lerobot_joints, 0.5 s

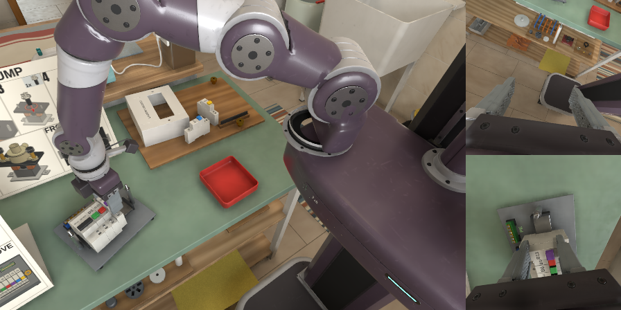R joints 33 64 -3 97 -2 21 -50, 427 -425 883, 1 -2 -100, -32 95 -2, 44. L joints 34 30 9 132 55 44 16, 315 208 1030, 9 -63 -77, -98 -20 6, 94. Torso joints 804. Base. Camera 430 30 1489, -41 -52 -75, -82 57 5
{"right_j1.pos": 32.5, "right_j2.pos": 63.9, "right_j3.pos": -3.4, "right_j4.pos": 97.5, "right_j5.pos": -1.6, "right_j6.pos": 21.1, "right_j7.pos": -49.7, "right_grip.pos": 47, "left_j1.pos": 34.5, "left_j2.pos": 30.1, "left_j3.pos": 9.5, "left_j4.pos": 131.6, "left_j5.pos": 54.9, "left_j6.pos": 44.0, "left_j7.pos": 16.3, "left_grip.pos": 100, "t1.pos": 804.4, "forward.pos": 0.0, "left.pos": 0.0, "turn_left.pos": 0.0}

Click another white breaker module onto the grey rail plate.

{"right_j1.pos": 32.6, "right_j2.pos": 66.1, "right_j3.pos": -3.0, "right_j4.pos": 95.8, "right_j5.pos": -1.6, "right_j6.pos": 20.4, "right_j7.pos": -49.8, "right_grip.pos": 36, "left_j1.pos": 34.2, "left_j2.pos": 30.2, "left_j3.pos": 9.4, "left_j4.pos": 131.5, "left_j5.pos": 55.0, "left_j6.pos": 44.0, "left_j7.pos": 16.6, "left_grip.pos": 100, "t1.pos": 804.2, "forward.pos": 0.0, "left.pos": 0.0, "turn_left.pos": 0.0}
